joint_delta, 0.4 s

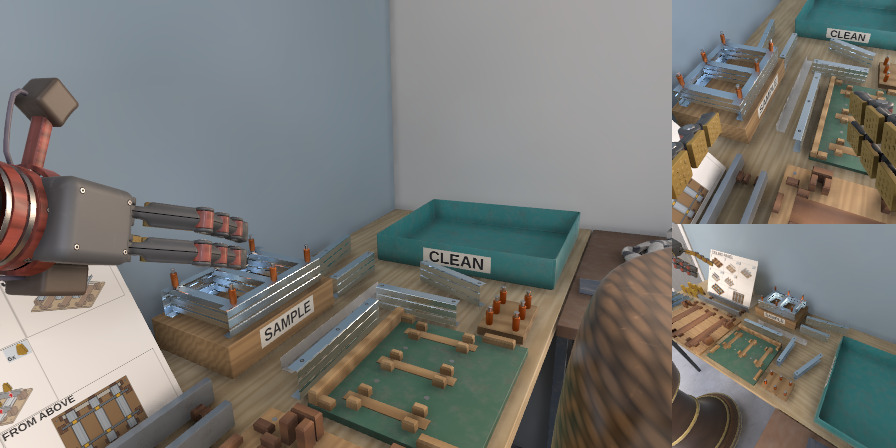R joints -12 38 10 113 -67 71 -22, 520 -142 290, -5 -90 -43, -100 4 3, 107. Torso joints 409. Base. Camera 271 232 431, 23 -93 -30, -97 -22 -7

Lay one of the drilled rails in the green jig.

R623491507491426437474460 B500500500
